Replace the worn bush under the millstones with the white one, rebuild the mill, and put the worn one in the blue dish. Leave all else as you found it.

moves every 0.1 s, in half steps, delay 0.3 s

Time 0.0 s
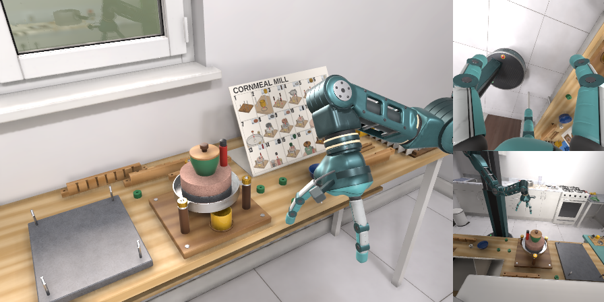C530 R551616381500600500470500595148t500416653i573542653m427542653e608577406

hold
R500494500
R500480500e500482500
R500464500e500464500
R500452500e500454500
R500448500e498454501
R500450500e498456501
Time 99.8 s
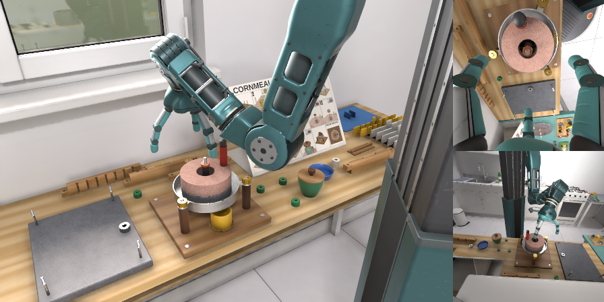C530 R477601443499600500479500402148t500418653i571541653m429541653e522577395

R501510502501506497500
R500504500
R500500500500500500500
hold
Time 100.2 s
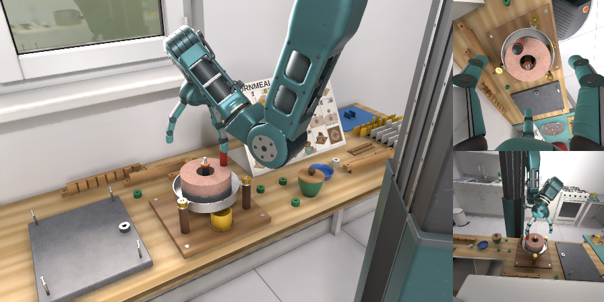C530 R484601446500600500465500406148t500418653i571541653m429541653e523578395

hold
R500528500
R500558500
R500576500
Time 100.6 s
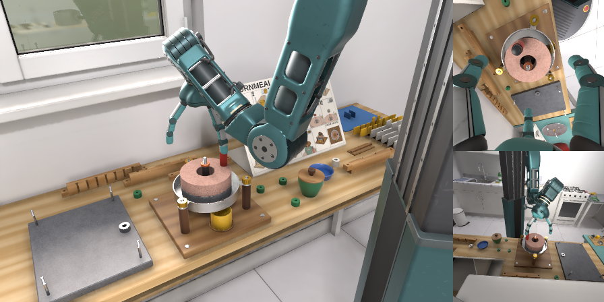C530 R484601446500600500464500407148t500418653i571541653m429541653e523578395

R500582500
R500580500
R501574502
R500558500
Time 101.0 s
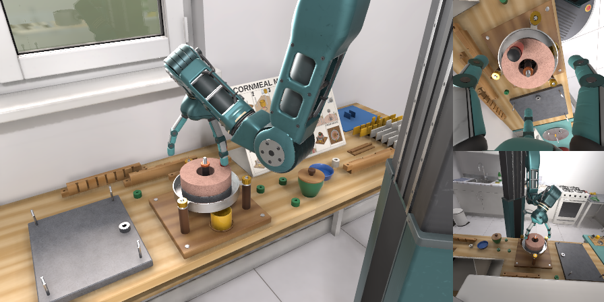C530 R484611446500600500464500407148t500418653i571541653m429541653e527579393

R500540500
R500520500
hold
hold
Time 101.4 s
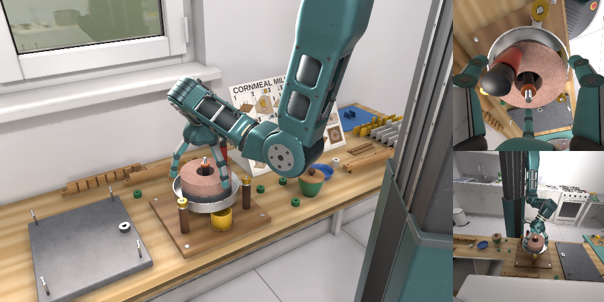C530 R484627446500600500464500407148t500418653i571541653m429541653e530579390

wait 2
Rt500503500i498499500m502499500
Rt500505500i496498500m504498500
Rt500505500m504498500
Rt500503500i497498500m504498500
Rt500502500i497498500m504498500
Rt500502500m504498500
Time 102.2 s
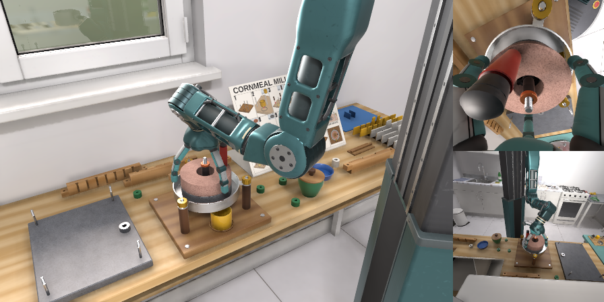C530 R484630446500600500464500407141t500422653i568539653m432539653e530579390

Rt500502500i497498500m503498500
Rt500503500m499500500
Rt500499500i501500500m501500500
Rt500512502i483490503m518489503
Rt500527502i464479501m537479500
Rt500538500i451472495m549472494
hold
R500498500m548472494
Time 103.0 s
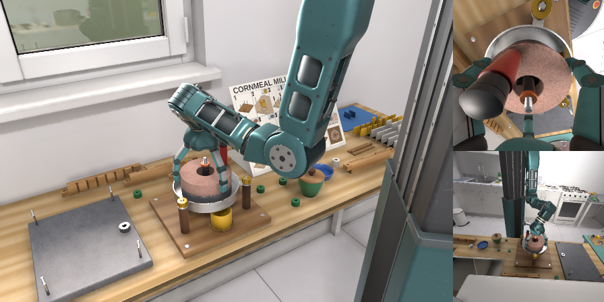C530 R484630446500600500464500407128t500427653i562536654m438536653e530579390

R500494500
R500478500
R500458500
R500438500
R500422500
R500420500
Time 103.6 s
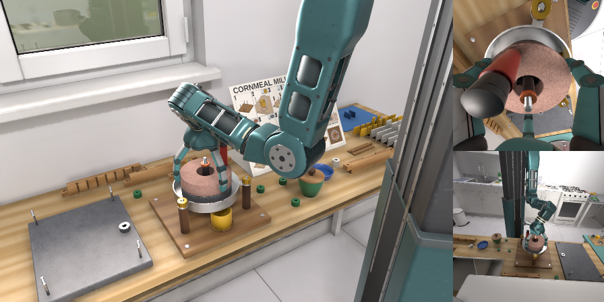C530 R484629446500600499464500407128t500427653i562536654m438536653e530580390

R500426500
R500430500500496500500
R494430496500492500500
R468448474500484500500
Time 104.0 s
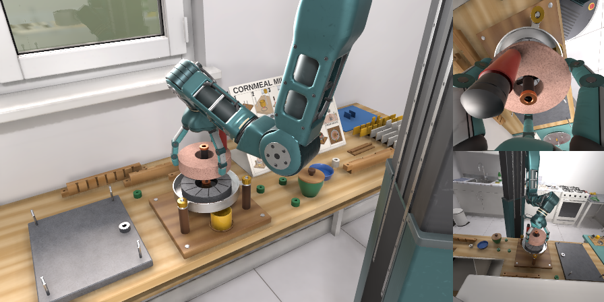C530 R484614446500600500464500407128t500427653i562536654m438536653e527579392

R438468450500476500500
R420486433500474500500
R415494431500474500500
R416508433500474500500
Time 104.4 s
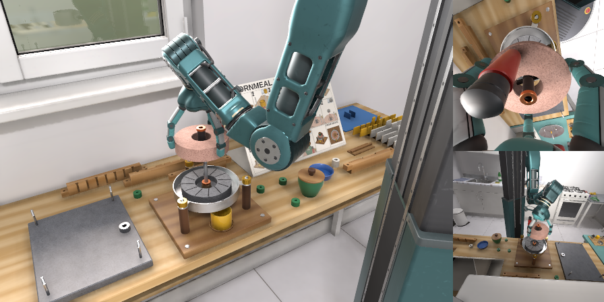C530 R481603444500600500470500405128t500427653i562536654m438536653e524578394

R420520438500474500500
R425532440498474501500
R428540441499474503500
R431550444499474503500
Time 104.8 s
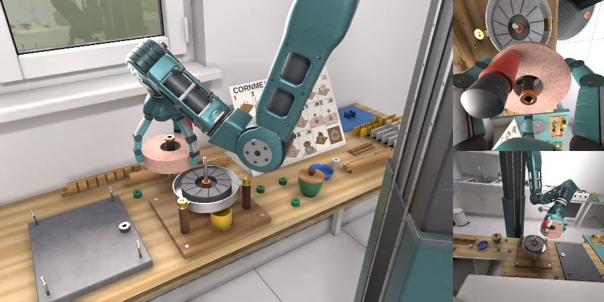C530 R462604428501600500492501400128t500427653i562536654m438536653e515576390

R432556446499474503500
R433558448499476503500
R433558448501476502500
R433558448501474502500
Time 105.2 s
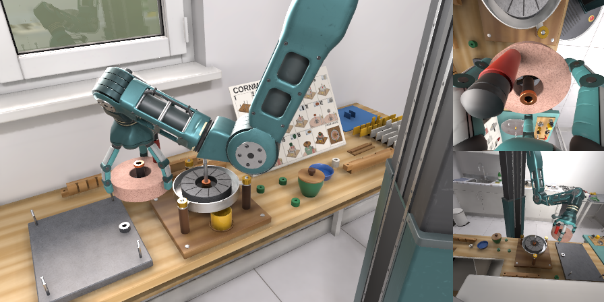C530 R448614417501600500510500400128t500427653i562536654m438536653e512575388

R435558447499474503500
R439558452499476503500
R446558459499478503500
R468556474499482503500
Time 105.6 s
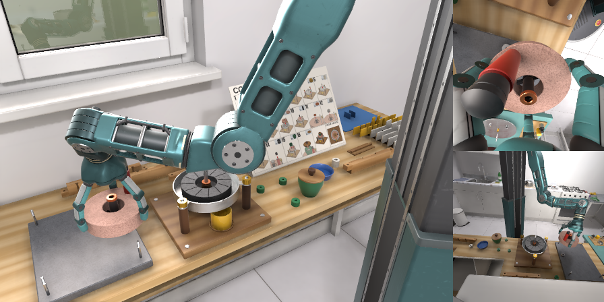C530 R432630404501600500531500405128t500427653i562536654m438536653e501571384

R488550492499488503500
R501538502
R502524504
R501516502
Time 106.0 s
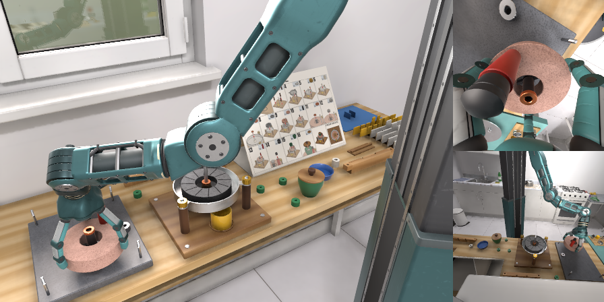C530 R422642396501600500544499410128t500427653i562536654m438536653e494567382

R500510500
R502502499
hold
hold
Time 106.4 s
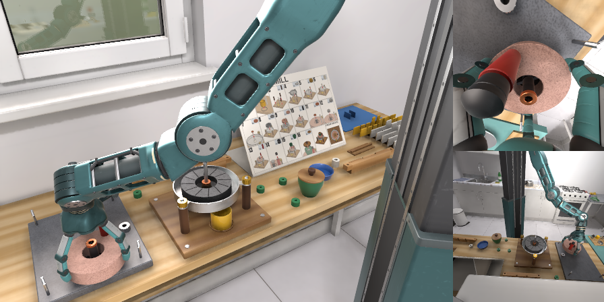C530 R422650396500600499546499411128t500427653i562536654m438536653e490565382

hold
Rm548471494
R500500500t500519501i476486501m525485501
R500500500500502500500t500501500i500500501m500500501
Rt500499500i501500500m499500500
R500500500500500500500t500499500i501501500m499501500
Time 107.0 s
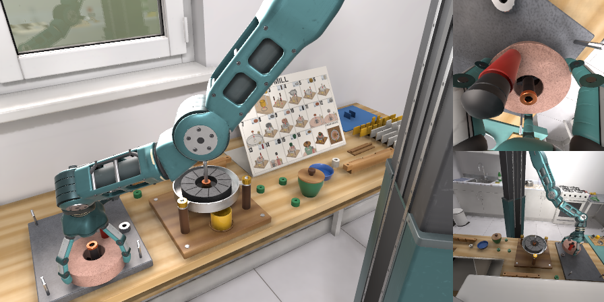C530 R422652396500600500546500411128t500427653i562536654m438536653e490564382

Rt500498500i501500500m499501500
R502500499t500498500i501501500m498501500
Rt500494500i505503500m495503500
R503500501i506503500
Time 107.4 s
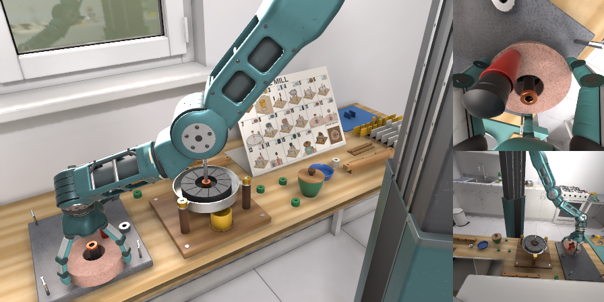C530 R422652396500600500546500411133t500425653i565538653m436537653e489563382

Ri504502500
Ri500500499
R500492500
R500478500
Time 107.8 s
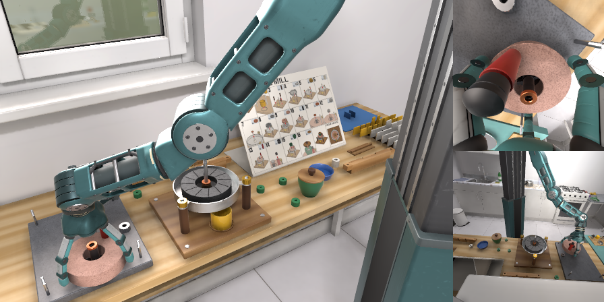C530 R422651396500600500546500411145t500419653i571541653m431540653e489564382

R500468500
R502466499
R502474499
hold
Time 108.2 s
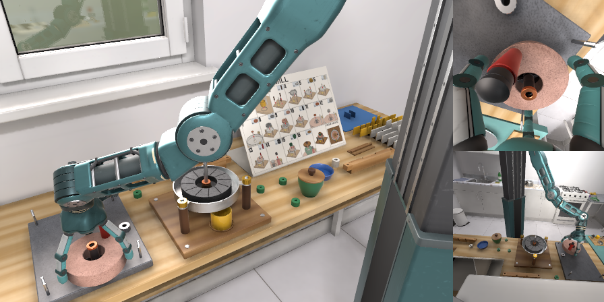C530 R422647396500600500546500411145t500419653i570540652m430540653e492566382

hold
hold
hold
R500470500t500501500i498499501
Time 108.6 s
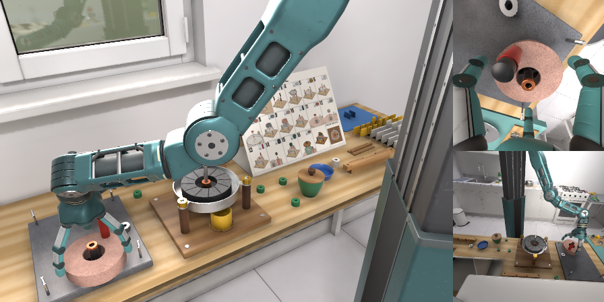C530 R423644396500600500546500411145t500419653i570540652m430540653e494567382

R500440500t500510502i487492503m512493503
R500420500t500502500i498499500m501499500
R503414503500502500500t500508502i489494503m510494503
R517416515500508500500t500520502i475486502m525486502
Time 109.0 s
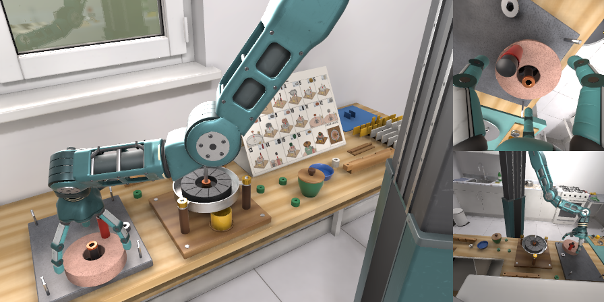C530 R422638396500600500546500411140t500421653i567539653m432539654e495568382

R533426527499512498500t500498499i505503499m497502498
R558450545499514498500
R578470563499516498500t500486497
R589480569499516498500
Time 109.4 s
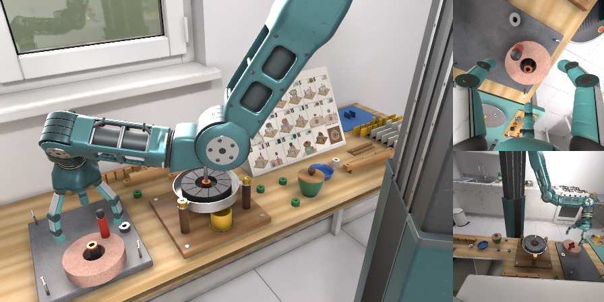C530 R426620399499600500541500409104t500436656i550529656m449529657e499570383

R589482569500516500500
R587482570502516499500
R587482568501516497500i500500499
R586482566501516497500
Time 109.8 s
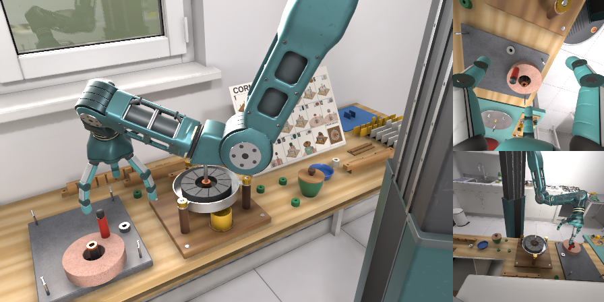C530 R444614413499600499530500405139t500422653i568539653m433539653e512576387

R587480568501516497500
R587480568502516499500
R587482568500516500500
R585482569499516498500
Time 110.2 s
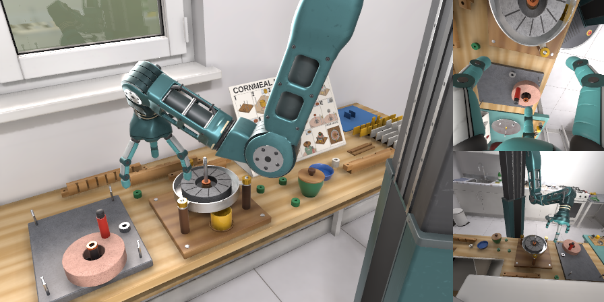C530 R460611426499600500520500402139t500422653i567539652m433539653e520578389

R581486564501516497500
R555506544502514499500
R529524523502510499500
R510524509
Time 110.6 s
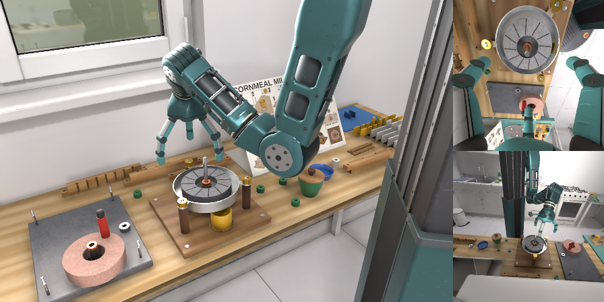C530 R481606443499600499507499400139t500422653i568539652m433539653e529579391

R501514502
hold
hold
R500500500500502500500
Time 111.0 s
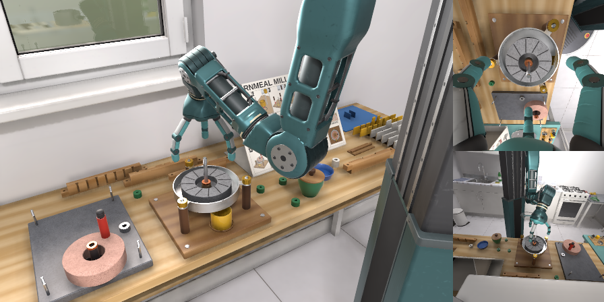C530 R484610446499600500502500400139t500422653i568539652m433539653e531580390

hold
hold
hold
R500504500
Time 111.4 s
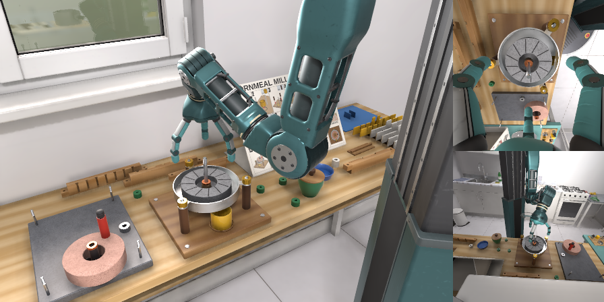C530 R484611446500600500501500400139t500422653i568539652m433539652e531580390

R500526500
R502552499
R502570499
R500578500
R500572500
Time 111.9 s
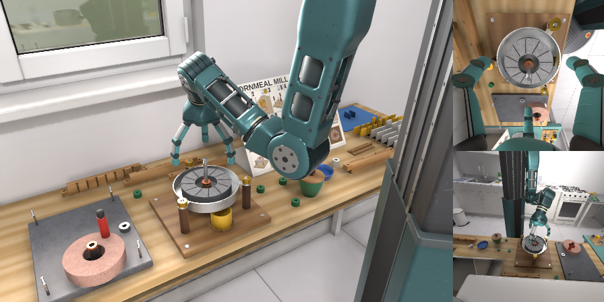C530 R484615446500600500501500400139t500422653i568539652m433539652e532580389

R500560500
R500544500
R502530499
R500524500
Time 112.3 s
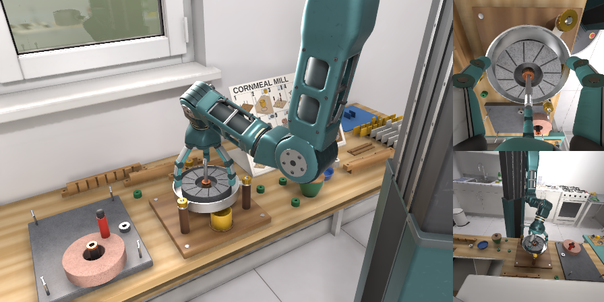C530 R484632446500600500501500400139t500422653i568539652m433539652e535580387

R500522500
R500512500
hold
R500500500
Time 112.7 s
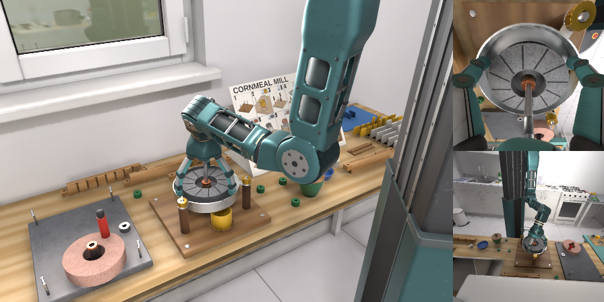C530 R484638446500600500501500400139t500422653i568539652m433539652e536580386

hold
Rt500503500i497498500m502499500
Rt500505500i495497500m504498500
Rt500505500i495497500m504498500
Rt500503500i495497500m504498500
Rt500503501i492496502m507496502
Rt500515503i477487503m522487503
Rt500528502i463478500m537479500
Rt500531501i459476498m541476498
hold
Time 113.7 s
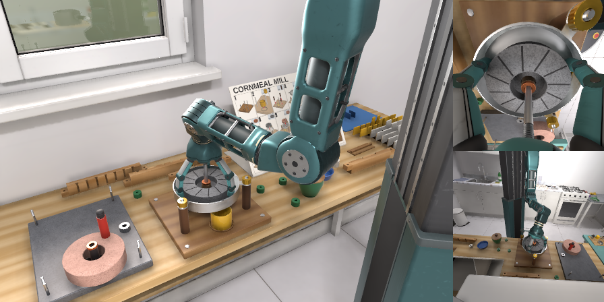C530 R484638446500600500501500400131t500426652i564537652m436537652e536580386

hold
R498494501
R500474500
R498452501
R498436501
R500426500
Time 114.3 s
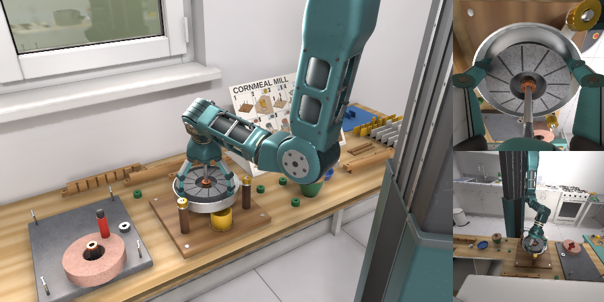C530 R485638446500600500501500400128t500427653i562536653m437536653e536580386

R502426499
R500430500
R500434500
R498434501500498500500
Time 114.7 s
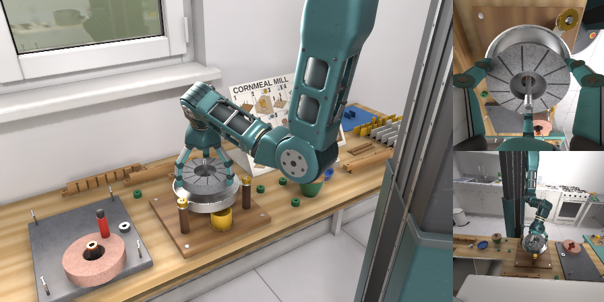C530 R484625446500600500501500400128t500427653i562536653m437536653e535580387

R494432500500494500500
R482432499500488500500
R448454494500482500500
R413480488500478500500
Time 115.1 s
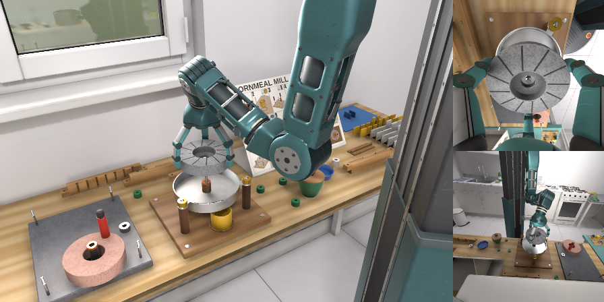C530 R484613446500600500502500400128t500427653i562536653m437536653e532580389

R397496486499478498500
R395498487500478500500
R395498487501478502500
R397496486501478502500
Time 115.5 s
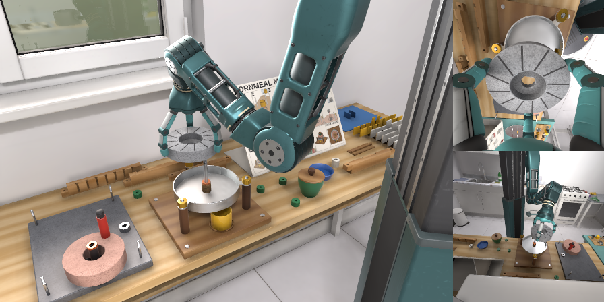C530 R471605444500600500516500401128t500427653i562536653m437536653e521577395

R399496486501478502500
R400496488501478502500
R398496488499478503500
R395496487499476503500m540475498
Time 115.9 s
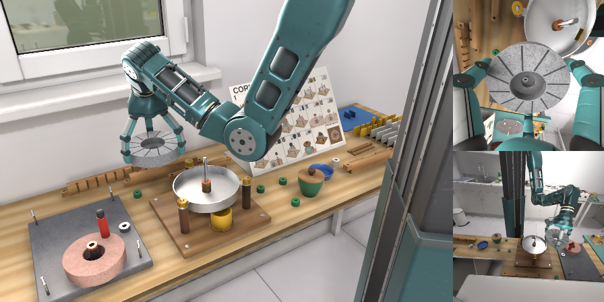C530 R451606442501600500530500405128t500427653i562536653m437536653e510574398

R395496487501476502500m540475498
R397494486501478502500m540475498
R400496488502478504500m540475498
R407504489502478504500m540475498
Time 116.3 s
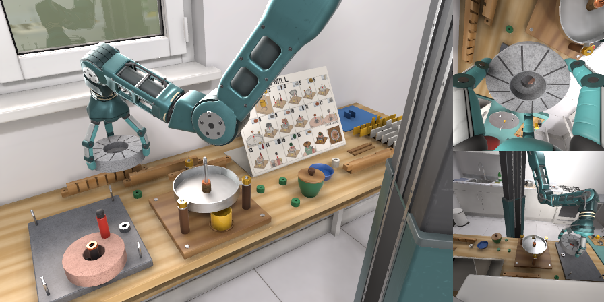C530 R425607438501600499548499413128t500427653i562536653m437536653e492563400

R437516494499482503500m540475498
R471524497499486503500m540475498
R494516500m540475498
R501498502502498504500m540475498
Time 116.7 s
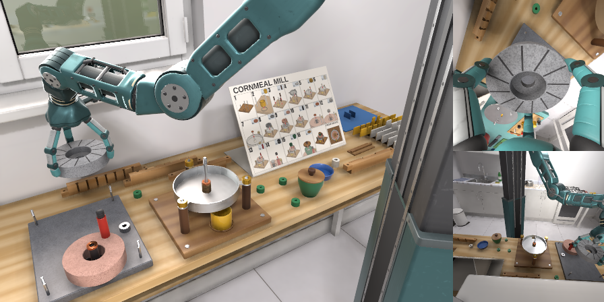C530 R405609435501600500562499422128t500427653i562536653m437536653e477550402

Rm540475498
Rm540475498
Rm540475498
Rm540475498
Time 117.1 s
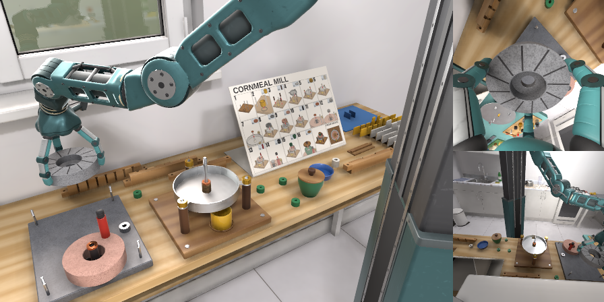C530 R402613435501600500566499425128t500427653i562536653m437536653e477549402

Rm540475498
R502490499i460476498m540475498
R502488499m540474498
Rm540474498
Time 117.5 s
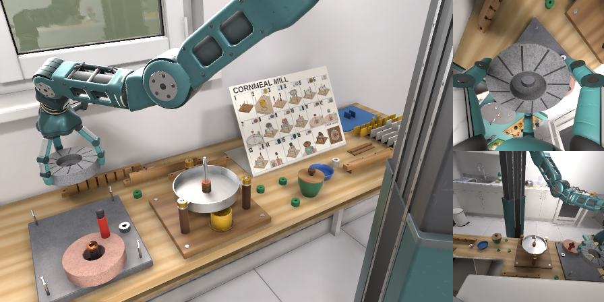C530 R402613435500600500566500425128t500427653i562536653m437536653e477550402

Ri460476497m540474498
Ri460476497m540474498
R500496500i460476497m540474498
R502506499i460476497m540474498e498512501
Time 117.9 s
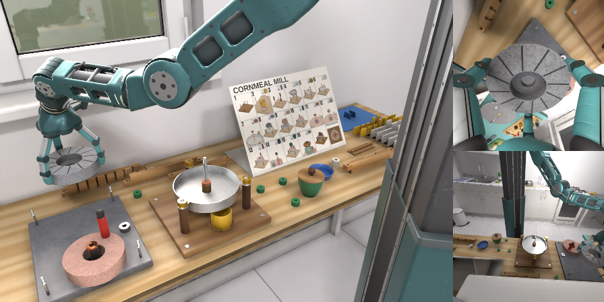C530 R402613435500600500566500425128t500427653i562536653m437536653e477550402

R502518499i460476497m540474498e500530500
R504532498i460476497m540474498e500542500
R500542500i460476497m540474498e500540500
R500546500i461476497m540474498e498540501
R502540499i461476497m540474498e500542500
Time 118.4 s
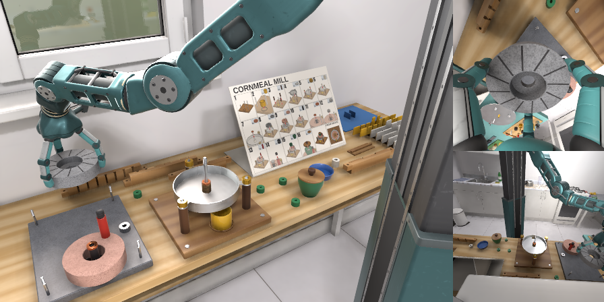C530 R402616435500600500566500425128t500427653i562536653m437536653e477552402

R502534499i461476497m539474498e500542500
R502532499i461476497m539474498e500540500
R502530499i461476497m539474498e500540500
R502528499i461476497m539474498e500540500
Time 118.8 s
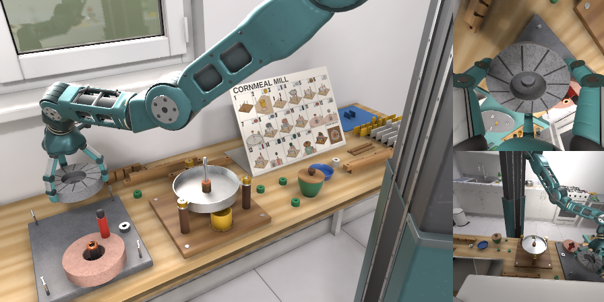C530 R402628435500600500566500425128t500427653i562536653m437536653e477564402

R502530499i461476497m539474498e500540500
R502530499i461476497m539474498e500540500
R500530500i461476497m539473498e500540500
R500526500i461476497m539473498e500542500
